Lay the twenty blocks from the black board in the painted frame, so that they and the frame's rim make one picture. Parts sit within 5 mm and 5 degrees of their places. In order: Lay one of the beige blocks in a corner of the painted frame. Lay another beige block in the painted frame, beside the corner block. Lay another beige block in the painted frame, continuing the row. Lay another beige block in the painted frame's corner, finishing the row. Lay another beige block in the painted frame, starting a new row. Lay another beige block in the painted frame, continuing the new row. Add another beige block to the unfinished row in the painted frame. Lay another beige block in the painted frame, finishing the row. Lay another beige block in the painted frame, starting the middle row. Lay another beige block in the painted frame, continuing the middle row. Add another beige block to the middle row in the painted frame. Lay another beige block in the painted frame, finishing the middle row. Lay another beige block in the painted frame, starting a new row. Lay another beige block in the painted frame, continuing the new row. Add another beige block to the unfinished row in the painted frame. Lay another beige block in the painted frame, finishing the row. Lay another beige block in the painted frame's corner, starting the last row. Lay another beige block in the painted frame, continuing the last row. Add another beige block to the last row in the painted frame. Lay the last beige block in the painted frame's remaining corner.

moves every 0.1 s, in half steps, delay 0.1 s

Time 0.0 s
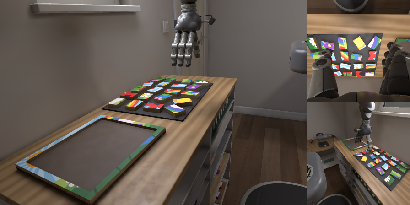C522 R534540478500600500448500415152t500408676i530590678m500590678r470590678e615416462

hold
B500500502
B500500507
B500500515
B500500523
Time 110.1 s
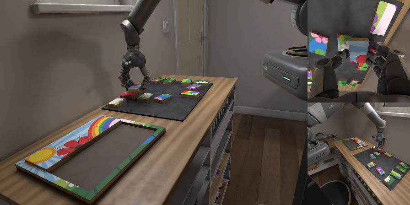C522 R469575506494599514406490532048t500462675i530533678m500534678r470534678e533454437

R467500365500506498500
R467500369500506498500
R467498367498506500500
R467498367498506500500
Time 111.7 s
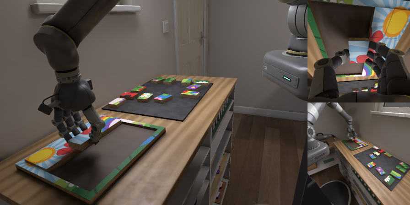C522 R440576387498599514413491549048t500462675i530533678m500534678r470534678e526458370

R487514444
R494512476
R496508494498500500500
R498504500
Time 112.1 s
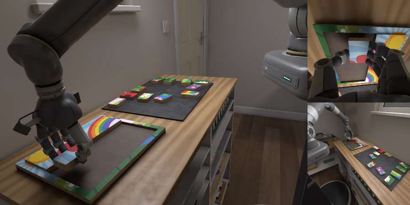C522 R436579373498599515414490551048t500462675i530533678m500534678r470534678e525465364

hold
hold
hold
R500500500
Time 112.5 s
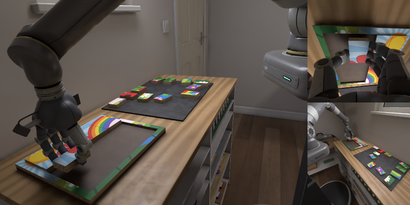C522 R436580373498599514414491551048t500462675i530533678m500534678r470534678e525465365

Re502504492
hold
hold
hold
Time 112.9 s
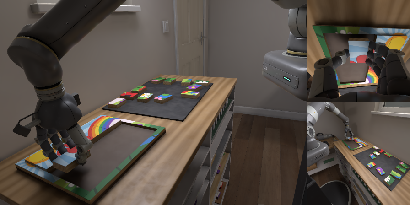C522 R436580373498599514414491551048t500462675i530533678m500534678r470534678e525466364

R502506500502500500500
R504514498
R502528498
R500538500
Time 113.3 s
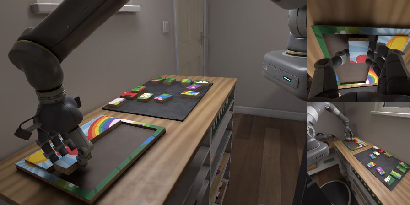C522 R436582373498599515414490551048t500462675i530533678m500534678r470534678e525467363

R498532498
R496518492
R496508494
hold
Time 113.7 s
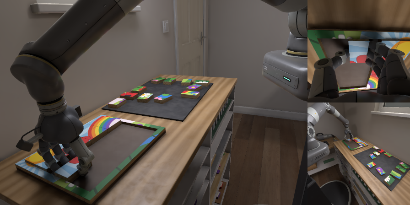C522 R436588372498599515414491551048t500462675i530533678m500534678r470534678e523471363

hold
hold
R500498498502500502500t500512498i500493499m500493499r500493499
R500498498502500504500t500499500i500499500m500499500r500499500
R500496498502500504500t500499500i500501500m500501500r500502500
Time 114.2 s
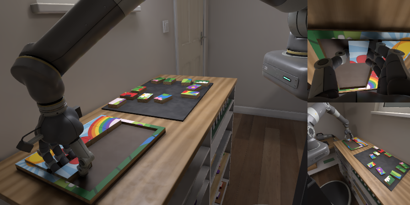C522 R436588372498599516414490551048t500462676i530533678m500534678r470534678e524471362

R502494498504500506500t500498500i500503500m500503500r500503500
R502490496506498510500t500497500i500504500m500504500r500504500
R502486498508498514500
R500490500506500510500i500504500m500504500r500503500
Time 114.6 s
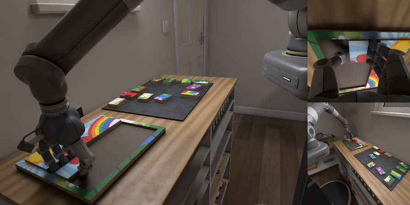C522 R436587371492598518415484550054t500459676i530536678m500537679r470537678e526468359

R496496504504500504500t500499500
R486500510
R478500516r500501500
R472500519
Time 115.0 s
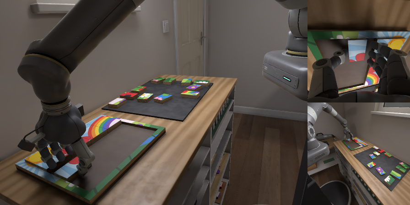C522 R434586372487597521416478549059t500457676i530540678m500540679r470539678e528467357

R472500517
R480500514
R488502508i500509502
R494502504
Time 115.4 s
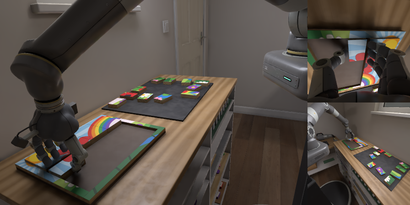C522 R429585375487597521415478549060t500457676i530536678m500540678r470540678e525471360

Ri500504500
Ri500503500
hold
Rt500496500i500506500m500504500r500505500
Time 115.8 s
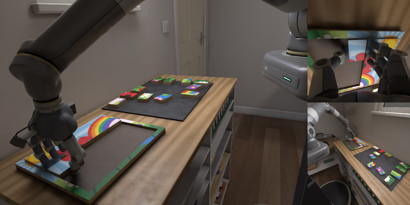C522 R428586376487597521416478549060t500457676i530542678m500540678r470540678e524472361

R500496500t500493500i500510500m500507500r500508500
R500488500i500507500
R502472504i500502500
R504460512500496500500i500498500
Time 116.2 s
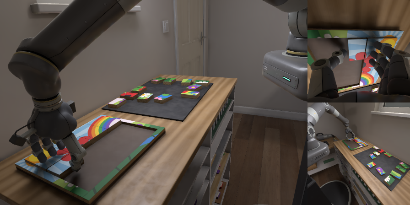C522 R428584376487597521416478549070t500452676i530549678m500546679r470546678e524471361

R509460540498488500500
R515466572496478498500
R522480606496468496500
R528492629496460496500
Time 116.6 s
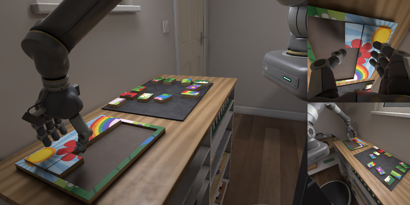C522 R431576387485597518410479538073t500451676i530548678m500547678r470547678e526461367

R529498639494456496500
R529498641494456494500
R529500641496456494500
R529500641496456494500
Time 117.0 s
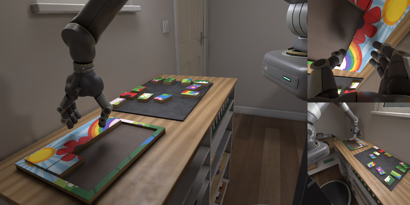C522 R437575418484598510402484506073t500451676i530548678m500547678r470548678e527451390

R529498641496456494500
R529498641498456494500
R527500641498454494500
R527500639498454494500
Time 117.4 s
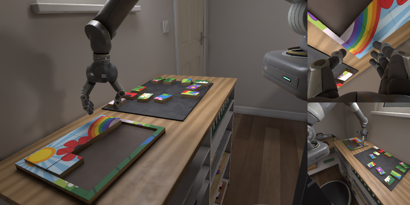C522 R443575445486599504404487477073t500451676i530548678m500547678r470548678e529449416

R529500641498456494500
R529500641500456494500e510540586
R527502639500456494500e508550578
R527504637500456494500
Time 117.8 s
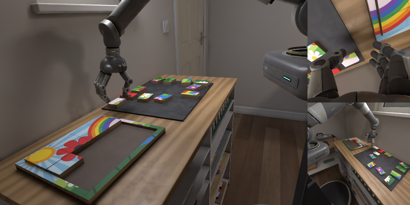C522 R450575480491600498419492442073t500451676i530548678m500547678r470548678e531456438

R527508639502456494500
R527512635502456494500
R522516610502464496500
R516518582504474498500
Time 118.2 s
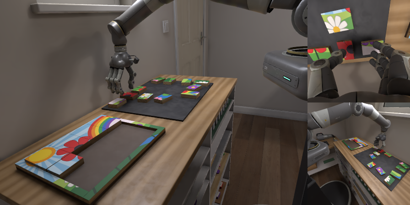C522 R456577507497600496440495420073t500451676i530548678m500547678r470548678e533473455

R509514548504484498500
R502512518
R500510504502498500500
hold
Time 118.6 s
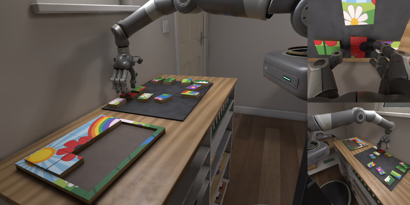C522 R458580519499600497451497413073t500451676i530548678m500547678r470548678e533485461

R500500500
hold
hold
hold
R500506500t500505500i500495500m500495500r500495500
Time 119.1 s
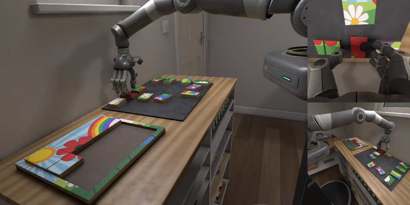C522 R458581519498600498451497413073t500451676i530548678m500547678r470548678e533485461

R498516500498500500500
R498530500t500505500i500495500m500495500r500495500
R498540500t500505500i500495500m500495500r500495500
R498532498t500505500i500495500m500494500r500495500
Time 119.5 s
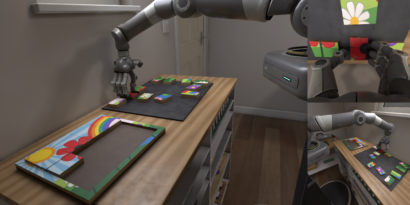C522 R458585519499600497451496413064t500455676i530543678m500542679r470543678e533489461

R500518498t500505500i500495500m500494500r500495500
R500506500t500505500i500495500m500494500r500495500
Rt500505500i500494500m500494500r500495500
Rt500505500i500494500m500494500r500495500
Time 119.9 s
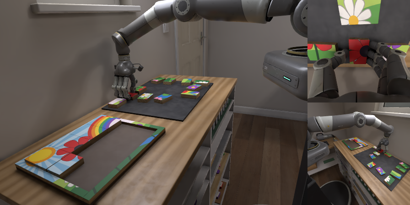C522 R458589519498600497451496413052t500460676i530537678m500536679r470537678e532492462

R500500500t500499500i500494500m500499500r500495500
Rt500505499i500498499m500497499r500498499
Rt500515496i500494498m500492497r500494498
Rt500525493i500490497m500488496r500490497
R500494500t500526492i500488497m500487496r500489497
R500484500m500486497r500488498
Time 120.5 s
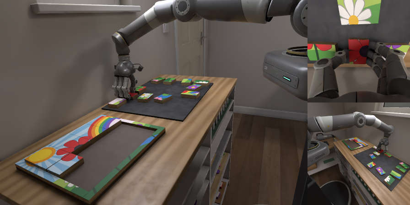C522 R458589519499600497451496413048t500462676i530534678m500534678r470534678e532492462

R500466500r500488497
R500452496500502500500
R498446482500508500500
R499452460500514500500
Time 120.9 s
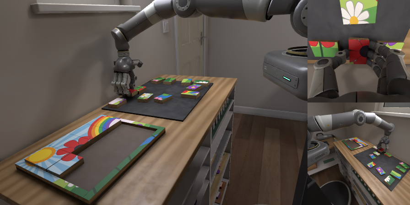C522 R458583519498600497451496413048t500462675i530534678m500534678r470534678e533487461

R495468428500524500500
R492484400500534500500
R490494382500542498500
R491498370498546498500
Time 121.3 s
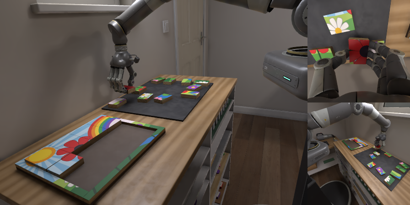C522 R457576507497600497439496421048t500462675i530534678m500534678r470534678e533469453

R491500366498548500500
R491498368500548500500
R489498366500548498500
R489498366498548498500
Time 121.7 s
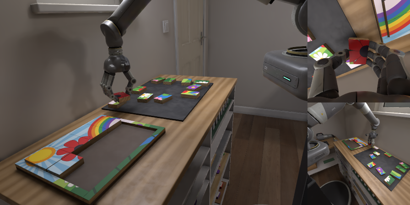C522 R454575475496600498413496452048t500462675i530534678m500534678r470534678e531455436

R491498366498546500500
R491498368500546500500e492476408
R491500368500548498500e492484404
R489500366498548498500
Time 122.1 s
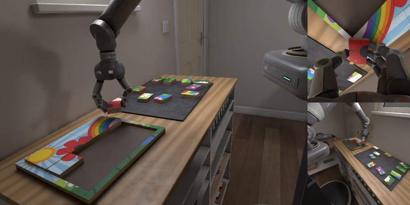C522 R452575445496600499401496486048t500462675i530534678m500534678r470534678e529448417

R489502368498548500500
R491504370500548500500
R491508370500546500500
R490512374500544500500
